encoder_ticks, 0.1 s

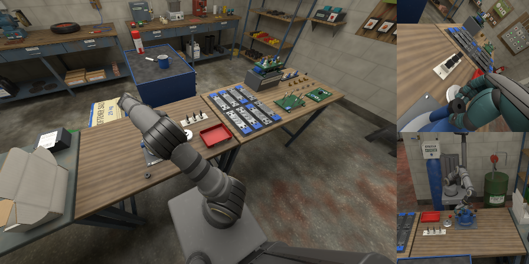R joints -39 41 -26 72 -18 82 112, 526 82 132, 0 1 -100, -2 -100 -1, 23, tips 11 20 104, 20 55 105, 5 56 105. Torso joints 513. Base. Camera 8 126 659, 56 -28 -78, -45 -89 0
1607,2514,1752,2868,1842,2985,3325,23,11,20,104,20,55,105,5,56,105,513,0,0,2048

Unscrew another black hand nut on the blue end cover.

1580,2339,1776,3125,1695,2673,3083,8,13,31,102,20,48,104,5,51,103,513,0,0,2048
